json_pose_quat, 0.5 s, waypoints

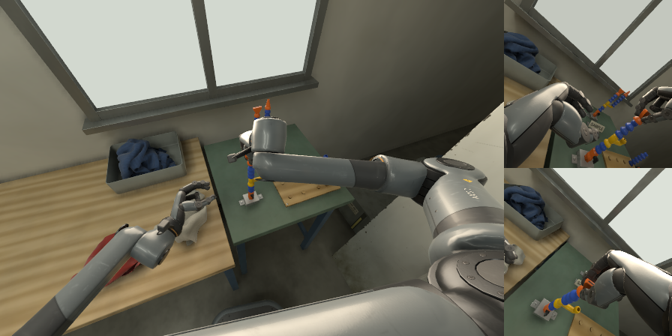R 544 -82 1068, 5 -6 -100, 98 17 4, 5, tips 17 37 123, 25 58 124, 6 59 124, -14 42 56. L 488 68 995, 34 -92 -18, -94 -35 0, 33, tips 17 -22 124, 26 -72 125, 6 -72 125, -13 -40 67. Base. Head -10 51. Camera 125 -13 1542, 62 -11 -78, -17 -98 0
{"right": {"position": [0.544, -0.082, 1.068], "rotation": [0.037, 0.645, 0.763, -0.005], "gripper": 0.005, "thumb": [0.017, 0.037, 0.123], "index": [0.025, 0.058, 0.124], "middle": [0.006, 0.059, 0.124], "ring": [-0.014, 0.042, 0.056]}, "left": {"position": [0.488, 0.068, 0.995], "rotation": [0.367, 0.630, -0.437, 0.526], "gripper": 0.033, "thumb": [0.017, -0.022, 0.124], "index": [0.026, -0.072, 0.125], "middle": [0.006, -0.072, 0.125], "ring": [-0.013, -0.040, 0.067]}, "base": [0.000, 0.000, 0.000], "head": [-0.175, 0.888]}

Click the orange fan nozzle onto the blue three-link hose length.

{"right": {"position": [0.543, -0.082, 1.049], "rotation": [0.032, 0.644, 0.764, -0.013], "gripper": 0.000, "thumb": [0.020, 0.058, 0.115], "index": [0.023, 0.048, 0.120], "middle": [0.006, 0.048, 0.119], "ring": [-0.013, 0.042, 0.057]}, "left": {"index": [0.025, -0.072, 0.125]}, "head": [-0.178, 0.888]}
